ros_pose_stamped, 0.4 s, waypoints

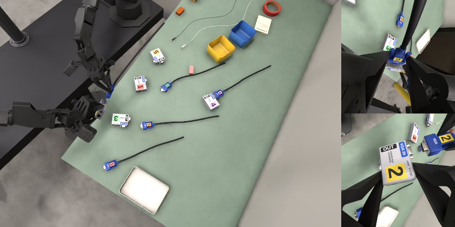R 372 -33 136, 18 65 -73, 4 74 67, 49. L 349 53 176, 60 -20 -77, 57 -56 59, 30. Camera 732 -132 992, -16 30 -94, 78 63 7
right_pose: {position: {x: 0.3723, y: -0.0333, z: 0.1356}, orientation: {x: 0.052, y: 0.930, z: 0.356, w: 0.077}}
right_gripper: {position: 0.0493}
left_pose: {position: {x: 0.3494, y: 0.0527, z: 0.1760}, orientation: {x: 0.850, y: 0.405, z: 0.242, w: 0.235}}
left_gripper: {position: 0.0298}

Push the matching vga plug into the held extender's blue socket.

right_pose: {position: {x: 0.3737, y: -0.0321, z: 0.1354}, orientation: {x: 0.052, y: 0.930, z: 0.356, w: 0.077}}
right_gripper: {position: 0.0393}
left_pose: {position: {x: 0.3496, y: 0.0517, z: 0.1760}, orientation: {x: 0.850, y: 0.404, z: 0.242, w: 0.236}}
left_gripper: {position: 0.0198}
